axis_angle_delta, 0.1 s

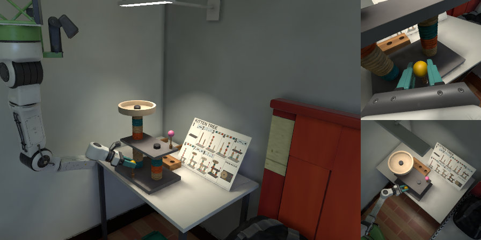R 770 256 833, 89 -7 -46, -8 -100 0, 32. Base. Camera 473 -1072 1541, 38 87 -31, 92 -39 4

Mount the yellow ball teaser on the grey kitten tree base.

position: 0.0 -0.1 -0.7; rotation: 0.09 1.00 0.00 0.7; gripper: 2.8
base: 0.0 0.0 0.0
